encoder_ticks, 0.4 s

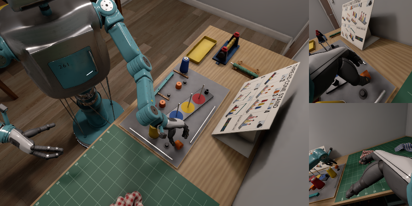R joints 5 64 2 132 75 -40 64, 448 -205 209, 10 86 -50, 99 -12 0, 96, tips 15 -12 123, 21 106 124, 4 106 125. L joints 66 4 -41 54 -6 -96 123, 692 209 80, 45 -5 -89, -2 -100 5, 49, tips 15 -15 125, 21 -79 125, 4 -79 125. Torso joints 285. Base. Camera 878 -73 860, -44 33 -84, 59 81 1
2103,2771,2069,3549,2899,1595,2780,96,15,-12,123,21,106,124,4,106,125,2804,2089,1578,2662,1982,959,3442,49,15,-15,125,21,-79,125,4,-79,125,285,0,0,2048

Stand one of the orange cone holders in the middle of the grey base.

2102,2771,2070,3549,2900,1595,2779,96,15,-12,123,21,106,124,4,106,125,2790,2075,1577,2615,1969,1000,3467,48,15,-16,125,21,-78,125,4,-78,125,285,0,0,2048
